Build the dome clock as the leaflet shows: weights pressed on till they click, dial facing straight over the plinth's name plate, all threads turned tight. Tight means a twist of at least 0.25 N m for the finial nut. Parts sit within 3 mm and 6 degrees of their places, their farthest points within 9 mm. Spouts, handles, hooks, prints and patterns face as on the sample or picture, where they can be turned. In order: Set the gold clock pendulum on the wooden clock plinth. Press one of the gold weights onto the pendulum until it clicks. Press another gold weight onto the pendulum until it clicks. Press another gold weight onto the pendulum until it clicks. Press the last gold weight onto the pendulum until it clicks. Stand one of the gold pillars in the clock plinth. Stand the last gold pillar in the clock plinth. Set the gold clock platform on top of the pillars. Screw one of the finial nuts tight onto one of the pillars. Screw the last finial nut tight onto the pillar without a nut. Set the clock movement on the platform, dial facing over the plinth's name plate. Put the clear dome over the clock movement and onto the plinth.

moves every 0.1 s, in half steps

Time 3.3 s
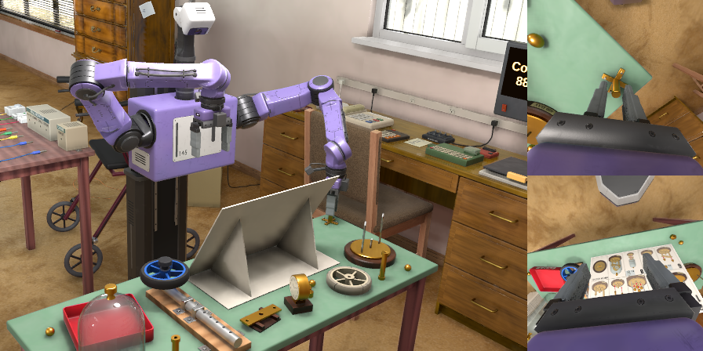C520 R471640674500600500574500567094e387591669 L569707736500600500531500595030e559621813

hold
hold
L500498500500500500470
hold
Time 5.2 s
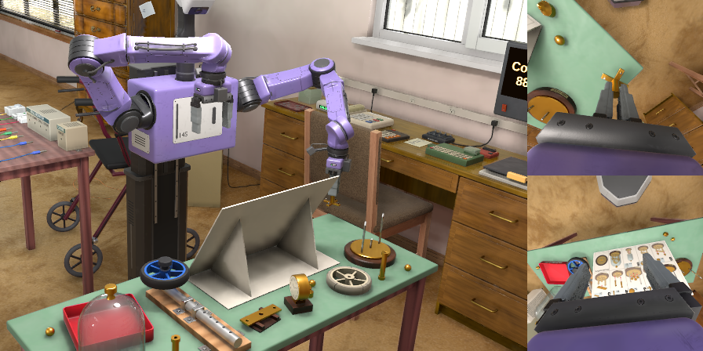C520 R471621674500600500575500567094e387574669 L569689736500600500531500595014e558604814

R500448500e500448500 L500448500e500446500
R500450500e500448500 L500450500e500448500
R500448500e500448500 L500448500e500448500
R500448500e500448500 L500446500e500448500
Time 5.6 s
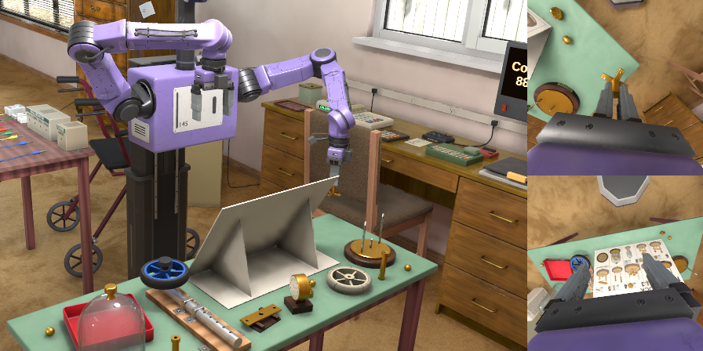C520 R471612674500600500574500567094e387565669 L569680736500600500531500595014e558595814

R498448500e500448500 L500446500e500448500
R498448500e500448500 L500448500e500448500
R500448500e500448500 L498448500e500448500
R500450500e500448500 L498448500e500448500
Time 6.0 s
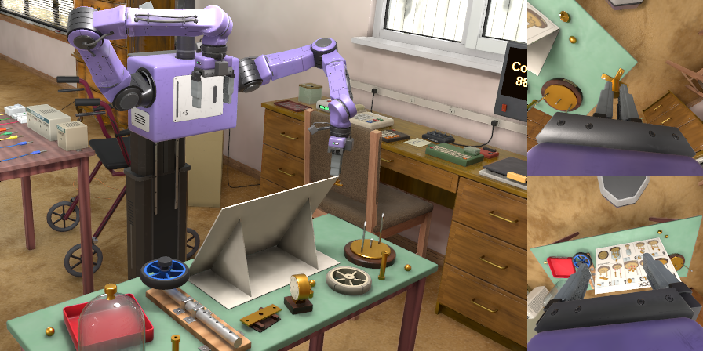C520 R471603674500600500574500567094e387556669 L569671736500600500531500595014e558586814

R500450500e500448498 L500450500e500448500
R500450502e500448498 L500450500e500448500
R500454502e500450498 L500454500e500450498
R500462500e498456496 L500462500e502454498
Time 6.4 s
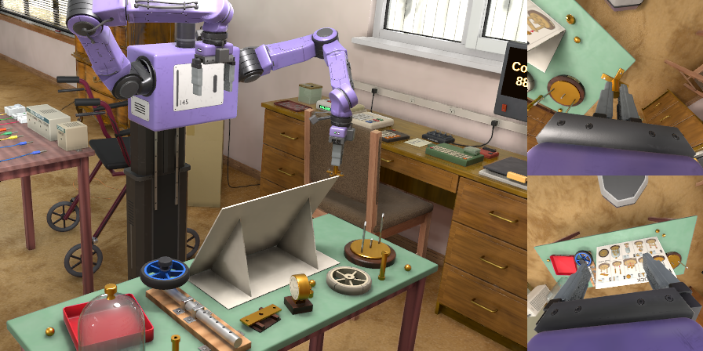C520 R471595674500600500574500567094e387548669 L569663736500600500531500595014e559578813

R498476500e498470496 L500476500e502470498
L500488500
hold
hold
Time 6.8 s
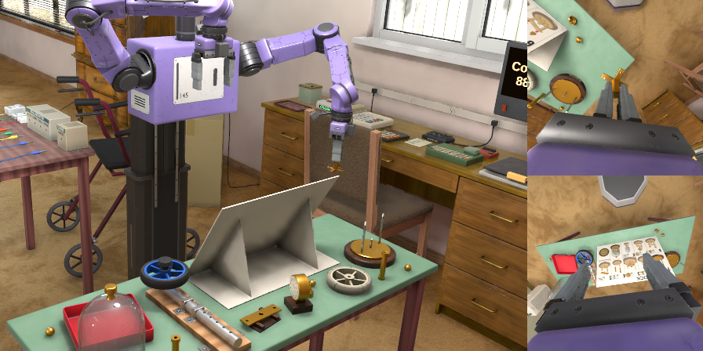C520 R471592674500600500574500567094e387544668 L569660736500600500531500595014e559574813

hold
B501500500
B508500500
B520500500
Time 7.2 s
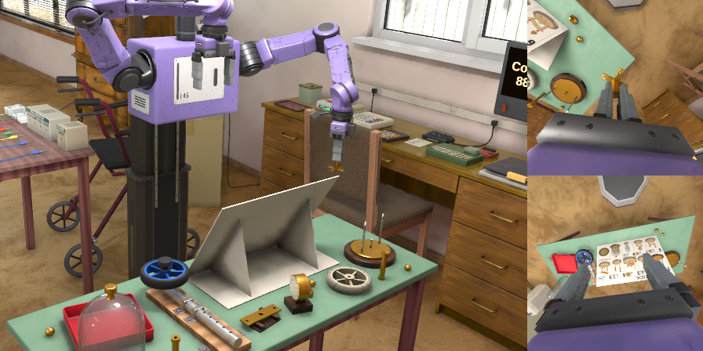C520 R471592674500600500574500567094e388544668 L569659735501600500531500595014e560574812

B535500500
B547500500
B556500500
B560500500
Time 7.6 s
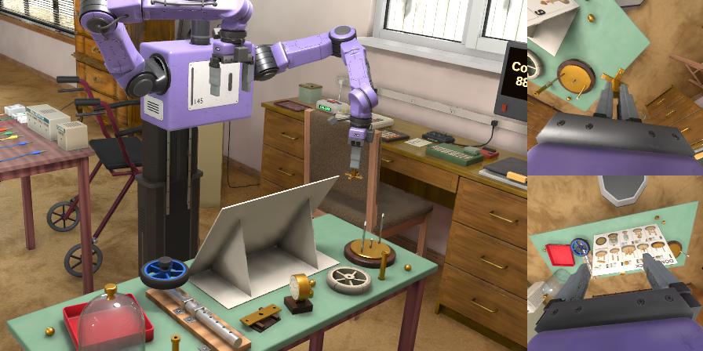C520 R486592657500600500574500567094e400544654 L584660718500600500531500595014e572574799

B561500500
B557500500
B549500500
B538500500
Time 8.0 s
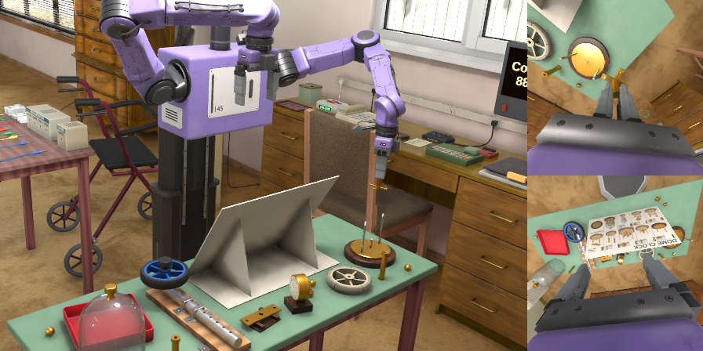C520 R502592639500600500574500567094e416544636 L600660701500600500531500595014e588574780

B525500500
B511500500
hold
hold
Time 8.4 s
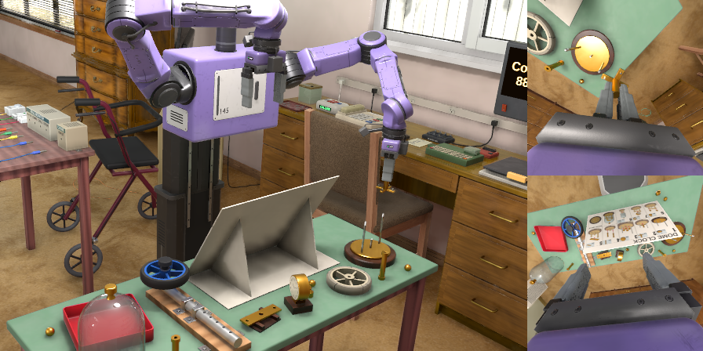C520 R505592637500600500574500567094e421544631 L603660698500600500531500595014e593574775

hold
hold
hold
hold
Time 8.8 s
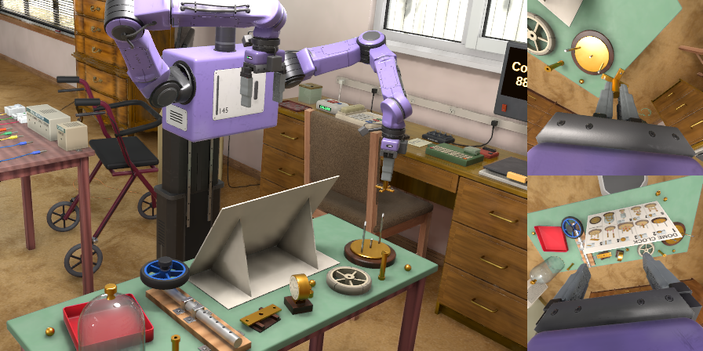C520 R505592636500600500574500567094e421544631 L603660698500600500531500595014e592574776

L498498502
hold
hold
hold
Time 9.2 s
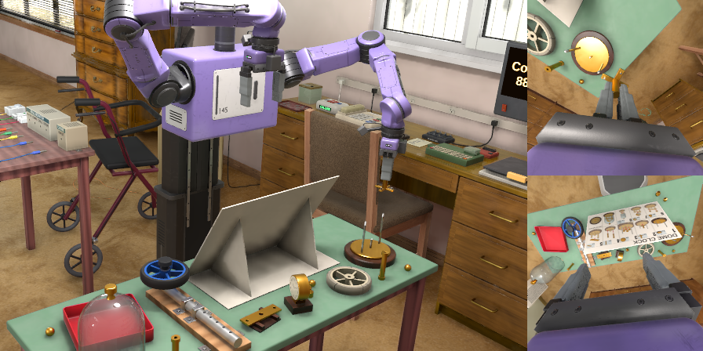C520 R504592637500600500574500567094e421544631 L602660698500600500531500595014e593574776

hold
L497500490500496500500
L489498479500492500500
L479500458500482500500
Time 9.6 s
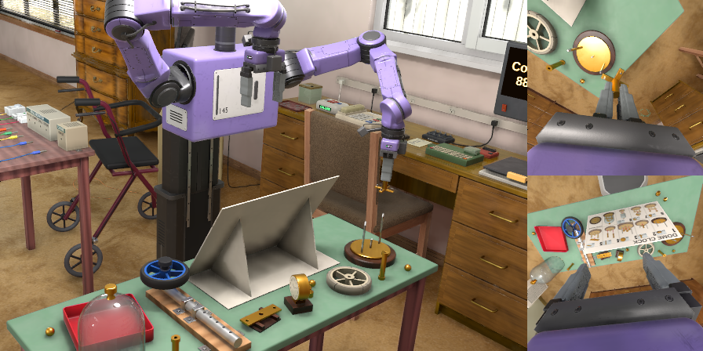C520 R504592637500600500574500567094e421544631 L602660696500600500528500596014e593574774

L472506440500472500500
L469518428500464500500
L469532428500460500500
L472548438500458500500
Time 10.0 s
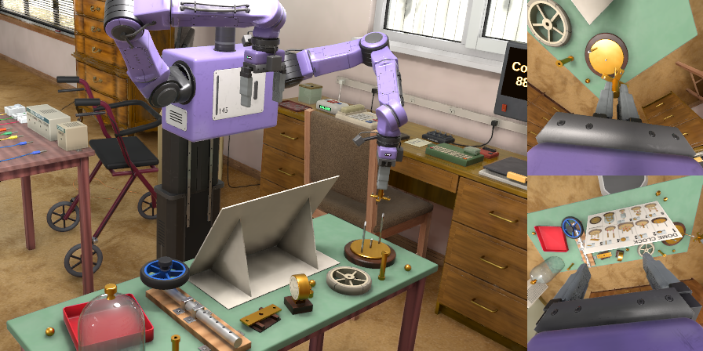C520 R504592637500600500574500567094e421544631 L596663685500600501508499600014e593573762

L477562450498458500500
L484580467498456500500
L490592477498456500500
L495598490498460500500
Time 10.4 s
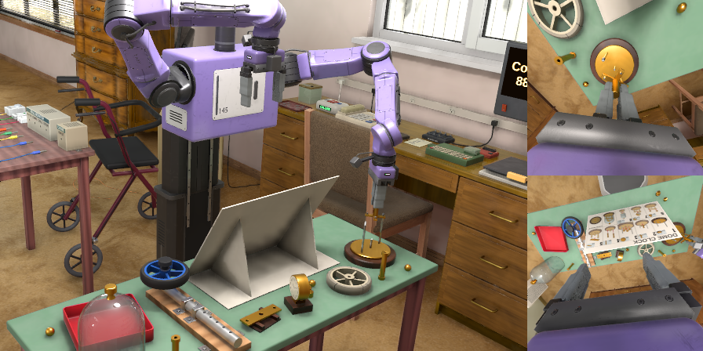C520 R504592637500600500574500567094e421544631 L594677679500600501483499598014e594579752

L498594496500464500500
L500574500500474500500
L500552502
L500528502
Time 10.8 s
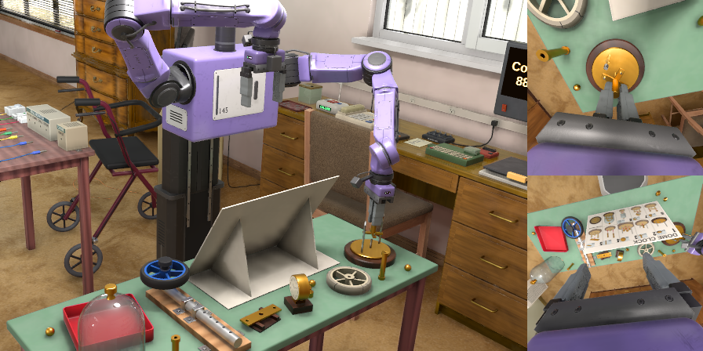C520 R504592637500600500574500567094e421544631 L594689678500600501469499595014e594586748

hold
hold
hold
L500506500
L500512500498502498500
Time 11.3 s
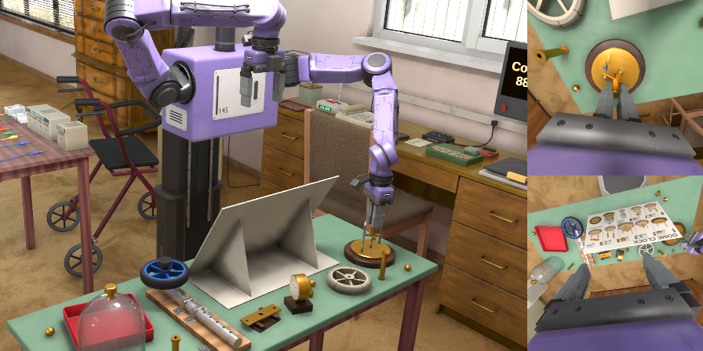C520 R504592637500600500574500567094e421544631 L594690679500600501469499595014e594587747

L500516500
L500518500
L498522502
L498526502
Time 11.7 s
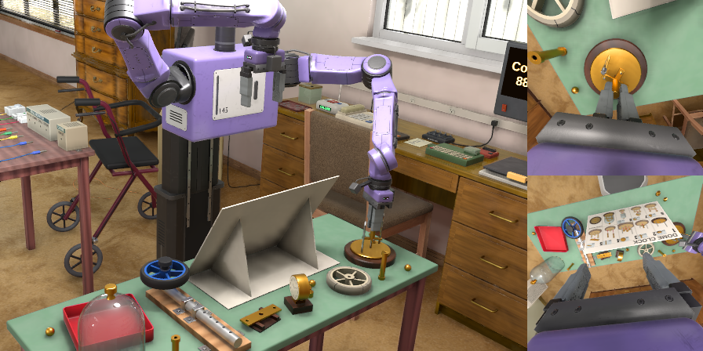C520 R504592637500600500574500567094e421544631 L594693679501600500470500595014e594589746

L500528500
L500532500
L500530500
L500524500
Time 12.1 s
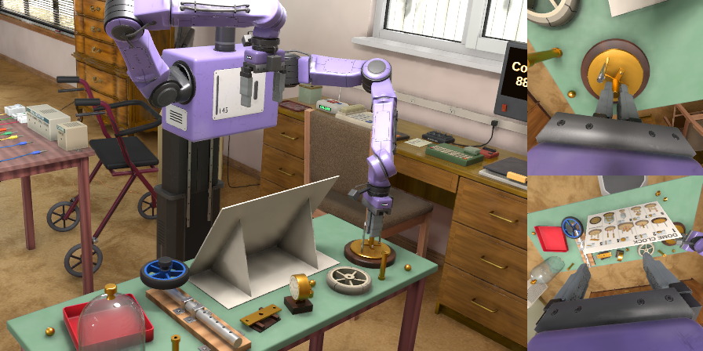C520 R504592637500600500574500567094e421544631 L594699679501600500470500595014e594592745

L500514500
L500506500
hold
hold
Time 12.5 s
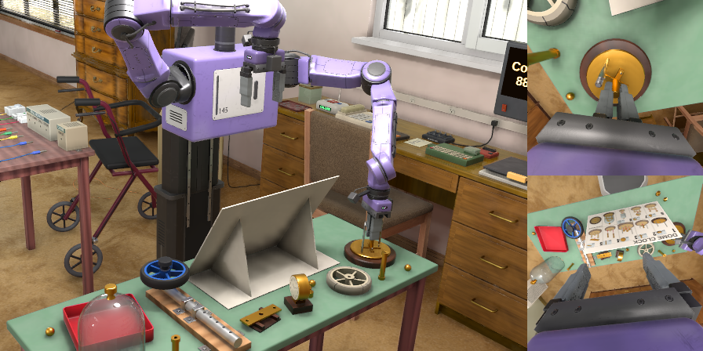C520 R504592637500600500574500567094e421544631 L594700679501600500470500595014e594593744

hold
L500502500500500500513
hold
hold
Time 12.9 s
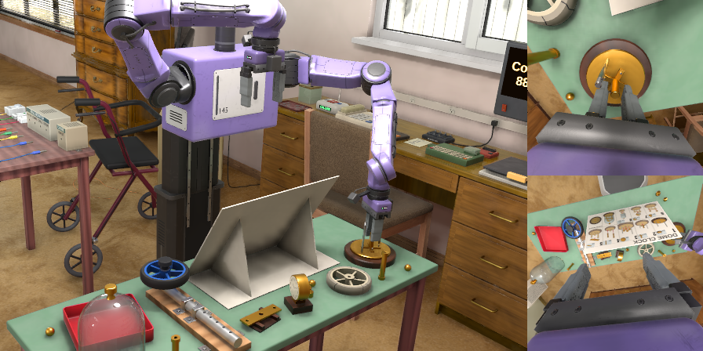C520 R504592637500600500574500567094e421544631 L594701679501600500470500595027e594593744

hold
L500498500
L500488500
L500474502500500500507
L495452508500500504500
L489438519498502506500
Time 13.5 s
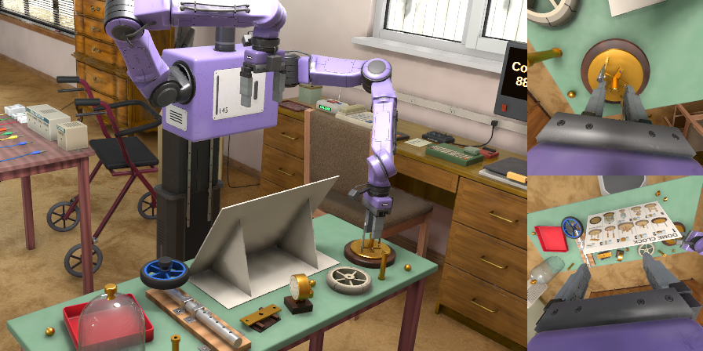C520 R504592637500600500574500567094e421544631 L594697679500600500470500595034e594591746

L473452550497504510500
L456480581497504514500
L443506600497504516500
L435516604497506516500
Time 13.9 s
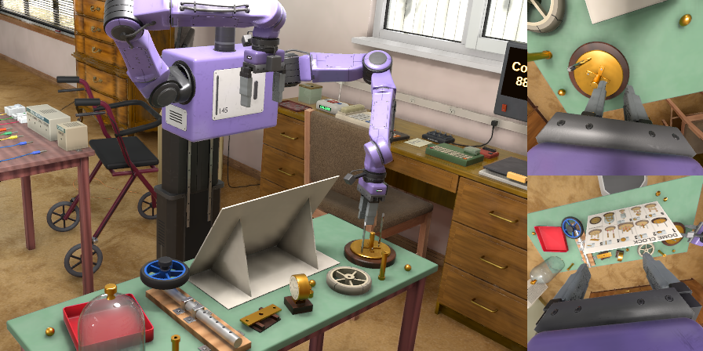C520 R504592637500600500574500567094e421544631 L588692690494600498472500596034e596587759

L419520595497506516500
L406520582497506518500
L390520559497506518500
L381520538497506518500
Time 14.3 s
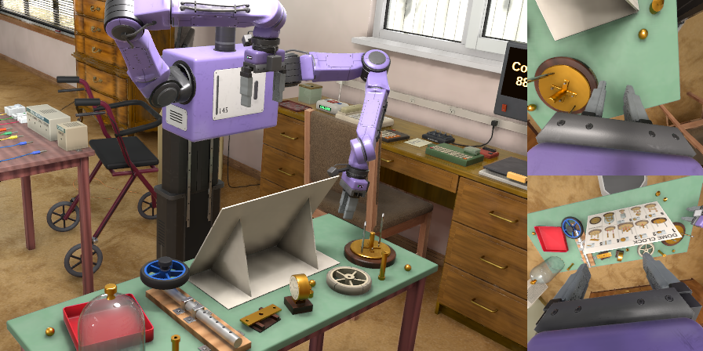C520 R504592637500600500574500567094e421544631 L573695704484599496475500597034e596589771

L374520520497506516500
L375522506497504516500
L390530499497504516500
L410540498497504516500
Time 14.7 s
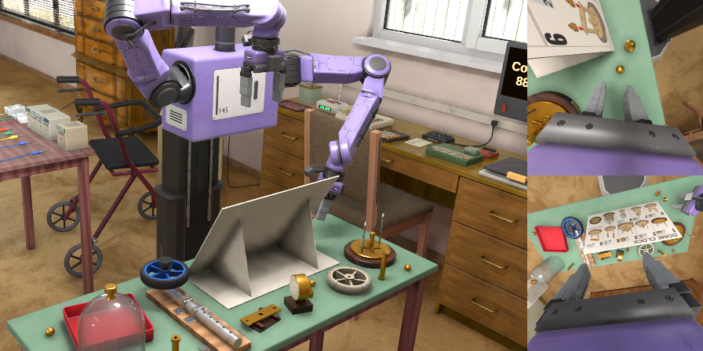C520 R504592637500600500574500567094e421544631 L552699707475597495478500598034e596593767

L444542500
L472536500498502506500
L492524499
L498512500
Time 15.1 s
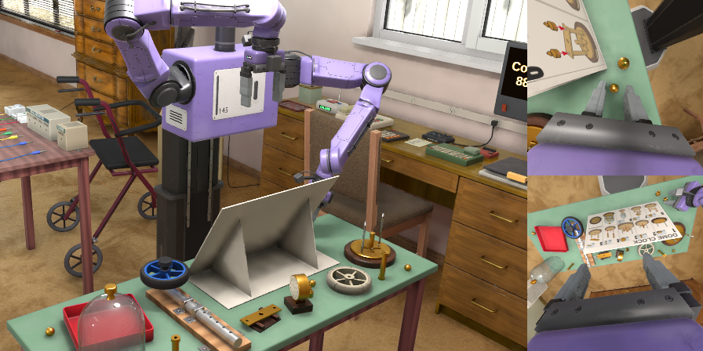C520 R504592637500600500574500567094e421544631 L545705707470595494480500598034e597598762

hold
hold
L500508500
L500518500500500502500
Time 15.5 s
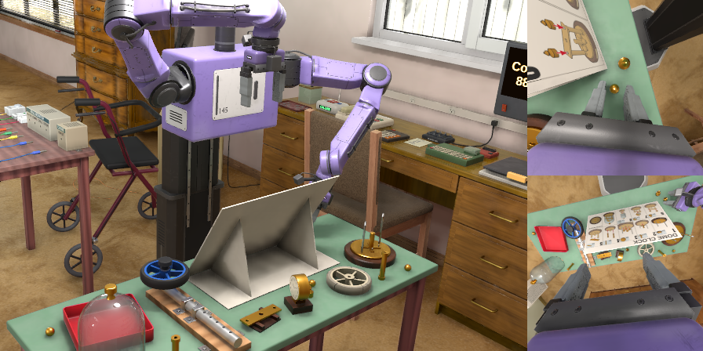C520 R504592637500600500574500567094e421544631 L545706706470595494480500598034e596598762

L500532502
L498542502
L498542502
L498532500
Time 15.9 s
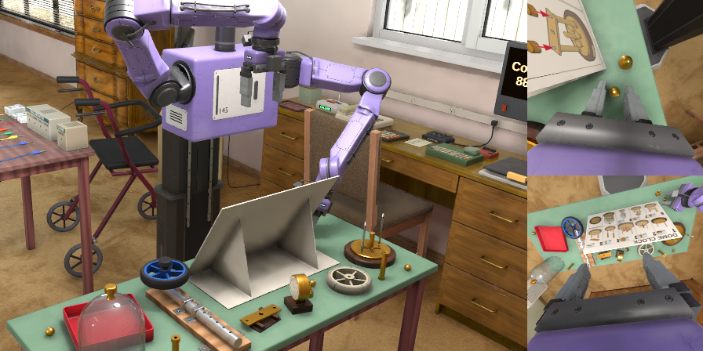C520 R504592637500600500574500567094e421544631 L544713707469595494480500598034e596602760

L498518500
L500508500
hold
hold
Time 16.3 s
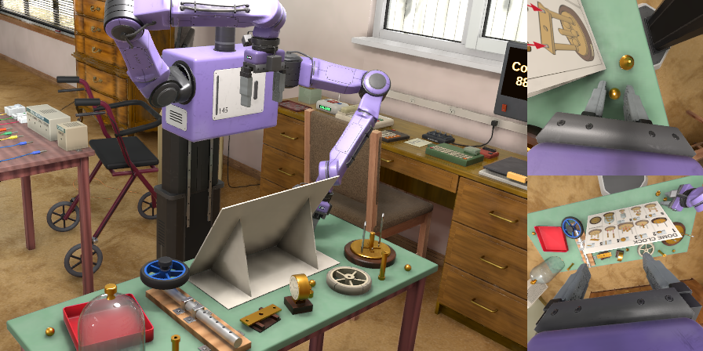C520 R504592637500600500574500567094e421544631 L544715707470595494480500598034e596603759

L500500500500500500466
hold
hold
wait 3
L500486500
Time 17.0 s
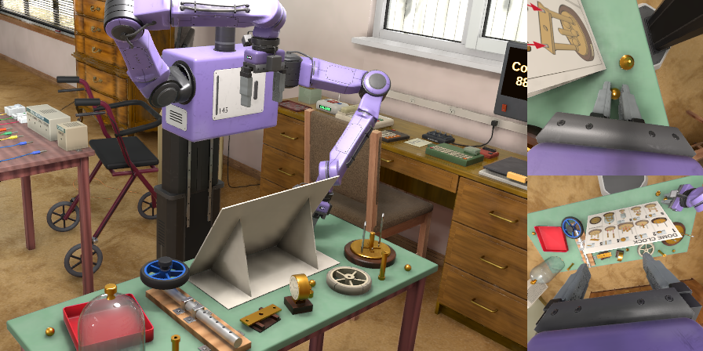C520 R504592637500600500574500567094e421544631 L544715707470595494480500598019e596603759

L506472500e503486520
L528452500500504500500e504472534
L556442502500506500500
L588442500500508500500
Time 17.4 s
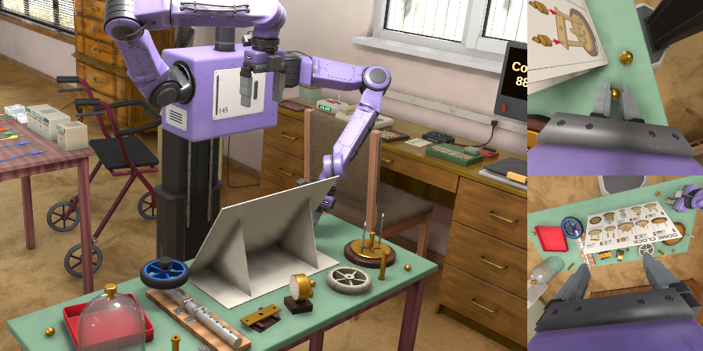C520 R504592637500600500574500567094e421544631 L548708707470595494481500598019e596599764

L612450498500510500500
L625456484500510500500
L624458468500512502500
L610456441502512500500
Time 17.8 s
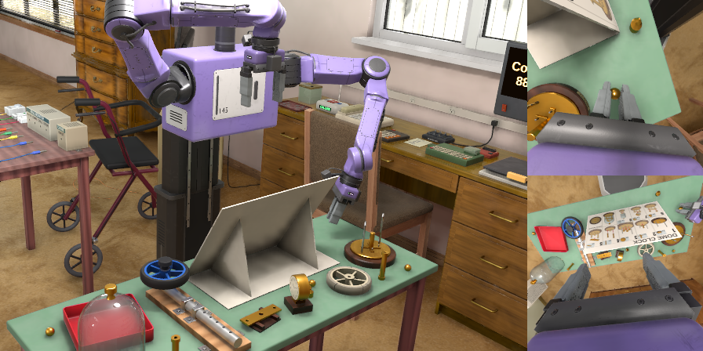C520 R504592637500600500574500567094e421544631 L568700705469595496487500599019e596594770

L592456416500512500500
L573458393500512500500
L558466384500510500500
L541492397500510500500
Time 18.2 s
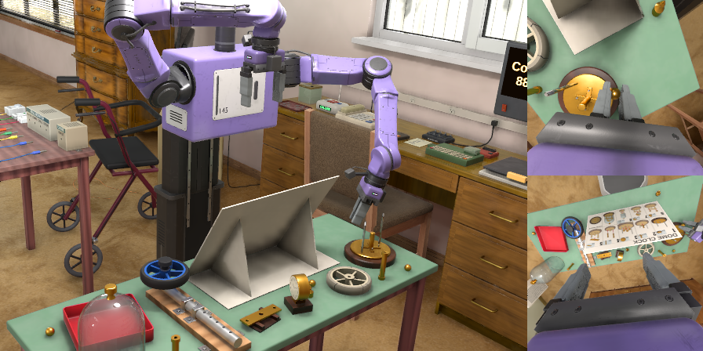C520 R504592637500600500574500567094e421544631 L582693689468595499494499600019e596592758

L529522420498508498500
L515542453498506498500
L507544480
L502530496
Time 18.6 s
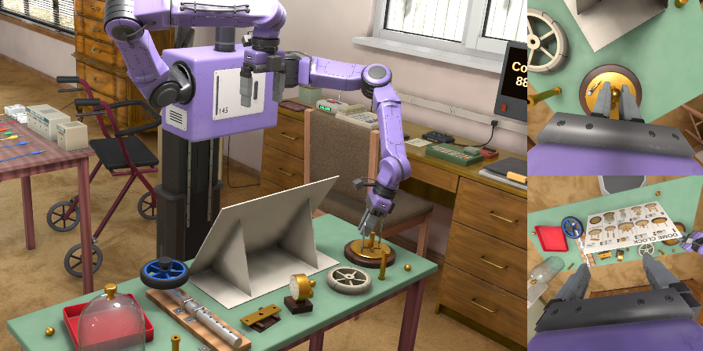C520 R504592637500600500574500567094e421544631 L586698678469595500498500600019e594597747

hold
hold
hold
L500510500
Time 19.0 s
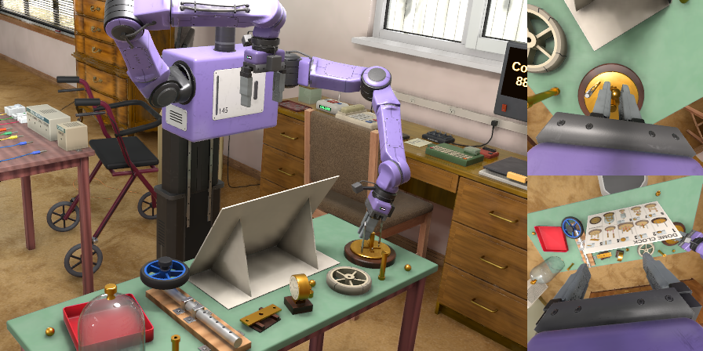C520 R504592637500600500574500567094e421544631 L586700678469595499498500600019e594598746

L500520500
L500526500500502500500
L500526500
L500522500
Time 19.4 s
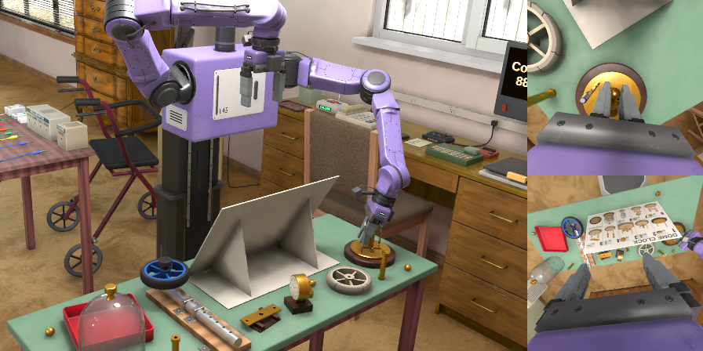C520 R504592637500600500574500567094e421544631 L586704678469595500498500600019e594600745

L500522500
L500524502
L500526502
L500524500
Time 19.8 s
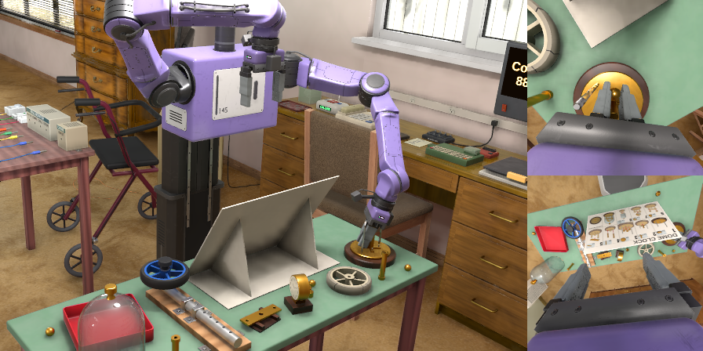C520 R504592637500600500574500567094e421544631 L586706678469595499498500600019e593603744

L500530500
hold
hold
L500520502
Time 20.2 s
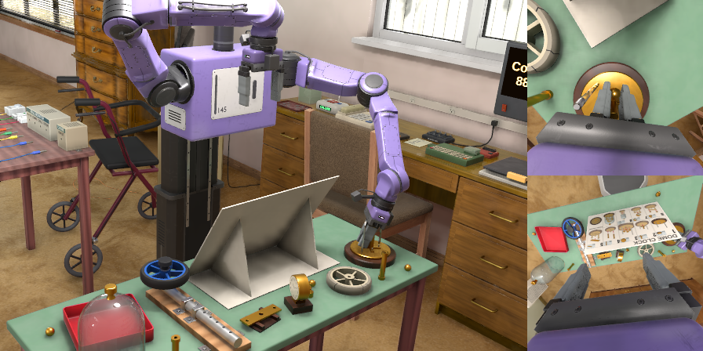C520 R503592638500600500574500567094e421544631 L586706678469595499498500600019e593603743

L500510502
L500498502
L500488502
L500486500
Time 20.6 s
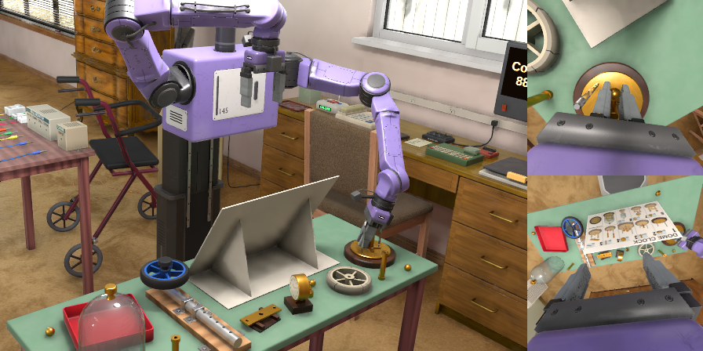C520 R505592637500600500574500567094e421544631 L586706678469595500498500600019e594602744

hold
hold
hold
hold
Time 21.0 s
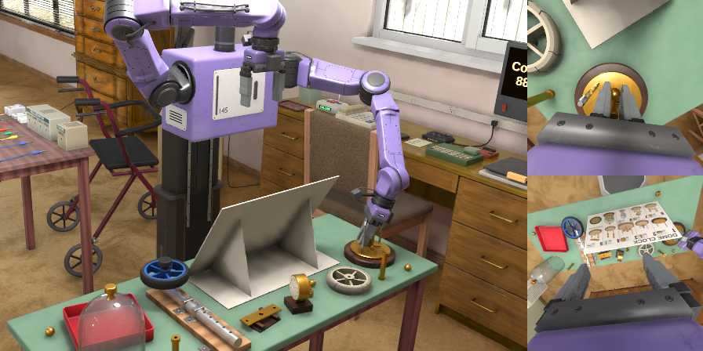C520 R504592637500600500575500567094e421544631 L586705678469595500498500600019e594601745

hold
L500506500
L500512500500500500510
L500512500500500500507
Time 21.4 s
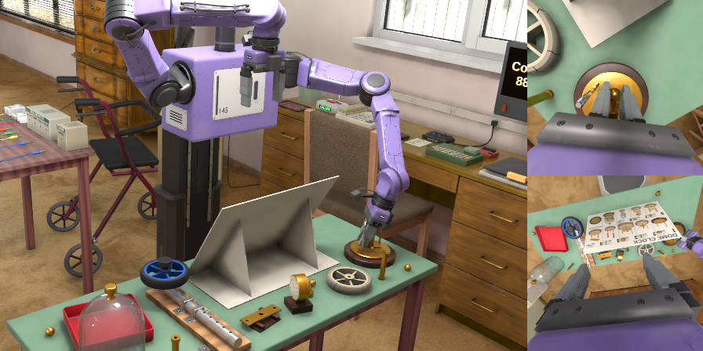C520 R504592637500600500574500567094e421544631 L586706678469595500498500600027e594602744

hold
hold
L500498502
L500486502
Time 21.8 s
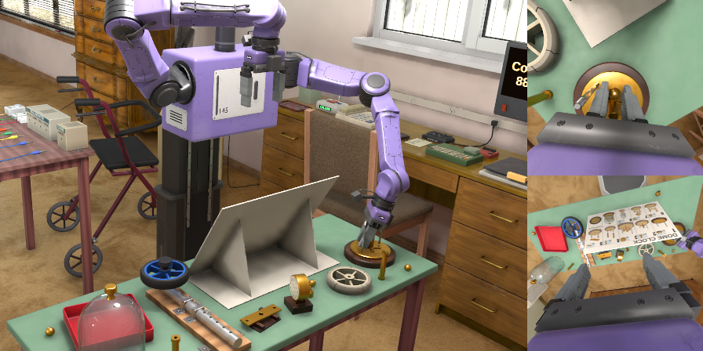C520 R504592637500600500574500567094e421544631 L586706678469595500498500600026e593603744

L500470500500500500507
L500442500500500498500
L502414498500500494500
L504388498501502486500
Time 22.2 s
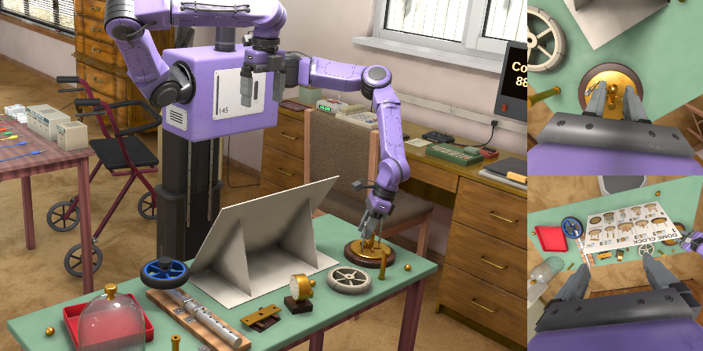C520 R505592637500600500574500567094e421544631 L586696679471596500498500600033e594597747

L510376497499502478500
L523384488500504468500
L542408479501504460500
L564456466501506458500
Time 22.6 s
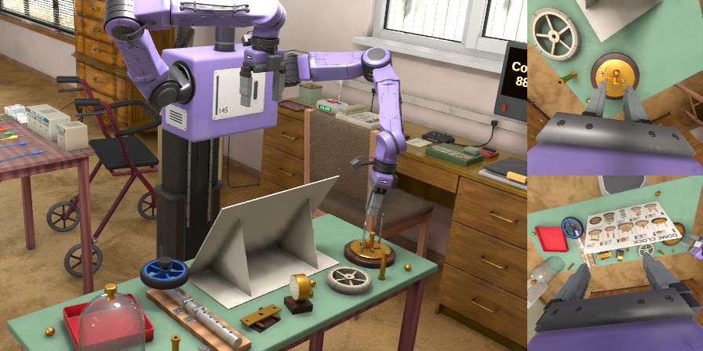C520 R504592637500600500574500567094e421544631 L591678676489599500501500600033e594584750

L583502453501506458500
L592546448501504462500
L594572444498504464500
L592588446498504468500
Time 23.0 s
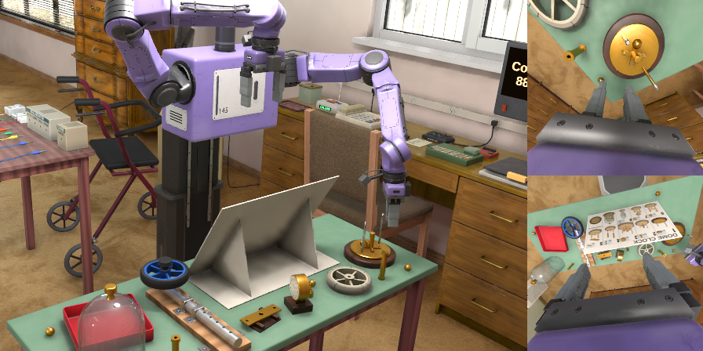C520 R504592637500600500574500567094e421544631 L606685668511599500503499600033e592584740

L588592448498504468500
L577592453498504470500
L563588462498504472500
L540574477497502480500
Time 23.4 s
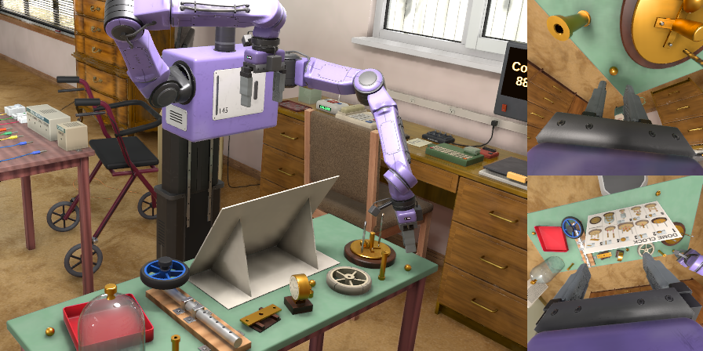C520 R504592637500600500574500567094e421544631 L619700660527596500505499600033e587597727

L521556489
L508532497498500494500
hold
L500506500
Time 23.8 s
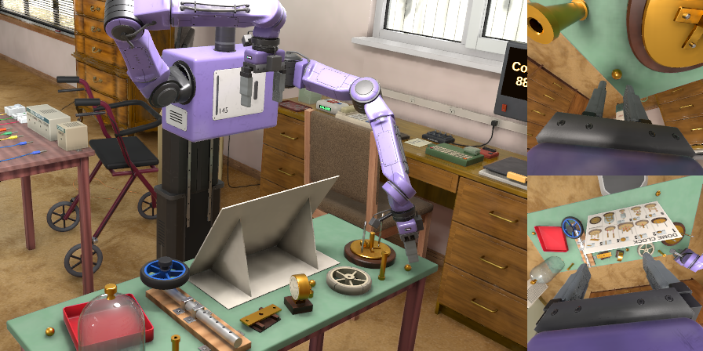C520 R504592637500600500574500567094e421544631 L621706659531595499505500600033e584603724

hold
hold
hold
L498506500
L498516500
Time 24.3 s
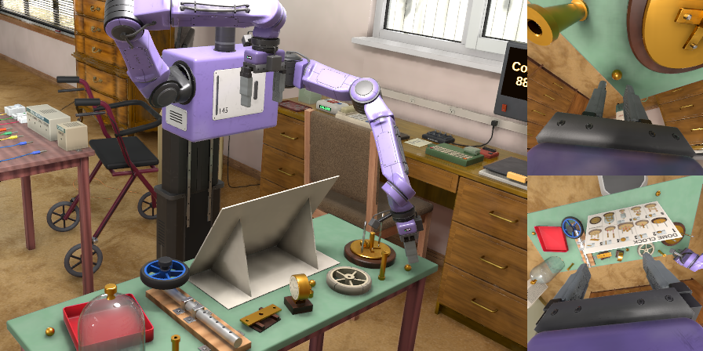C520 R504592637500600500574500567094e421544631 L621706659531595499505500600033e584603724

L498532500
L498544500
L498542500
L498532502
